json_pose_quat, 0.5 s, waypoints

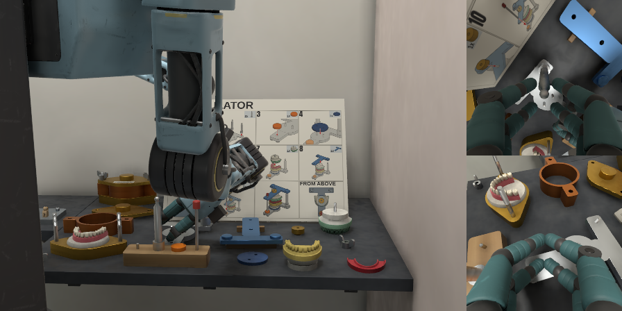R 312 96 40, -25 70 -66, 94 34 0, 0, tips 19 -5 131, 19 8 131, -19 6 129, -19 -7 129. L 417 115 94, 0 0 -100, -25 -97 0, 18, tips 19 17 131, 19 -17 131, -19 -17 131, -19 16 131. Base. Camera -428 -743 398, 73 65 -19, 66 -75 -1
{"right": {"position": [0.312, 0.096, 0.040], "rotation": [0.336, -0.526, -0.745, -0.236], "gripper": 0.000, "thumb": [0.019, -0.005, 0.131], "index": [0.019, 0.008, 0.131], "middle": [-0.019, 0.006, 0.129], "ring": [-0.019, -0.007, 0.129]}, "left": {"position": [0.417, 0.115, 0.094], "rotation": [0.001, -0.992, 0.124, 0.000], "gripper": 0.018, "thumb": [0.019, 0.017, 0.131], "index": [0.019, -0.017, 0.131], "middle": [-0.019, -0.017, 0.131], "ring": [-0.019, 0.016, 0.131]}, "base": [0.000, 0.000, 0.000]}

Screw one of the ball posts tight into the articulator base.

{"right": {"position": [0.311, 0.095, 0.034], "rotation": [0.337, -0.527, -0.745, -0.233], "thumb": [0.019, -0.004, 0.130], "index": [0.019, 0.004, 0.129], "middle": [-0.019, 0.005, 0.128], "ring": [-0.019, -0.005, 0.129]}, "left": {"position": [0.425, 0.094, 0.093], "rotation": [0.000, -0.873, -0.488, 0.002]}}
